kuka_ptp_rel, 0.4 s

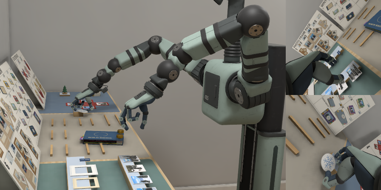R joints 130 49 18 82 18 -8 -52, 599 -430 20, 5 0 -100, 100 0 5, 31, tips 12 9 91, 13 69 91, 5 36 62, -9 34 55. L joints 163 33 19 124 34 -1 -17, 482 239 136, 1 -1 -100, -100 1 -1, 38, tips 13 -14 104, 19 -64 105, 5 -64 105, -8 -34 56. Torso joints 607. Base. Camera 728 1393 469, -22 -96 -19, -97 22 3

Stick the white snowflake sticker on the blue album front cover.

R: PTP_REL {A1 -1.12, A2 -0.18, A3 -0.04, A4 -3.02, A5 -0.79, A6 -2.19, A7 -0.58}
R: GRIP(31.3)
L: GRIP(37.8)
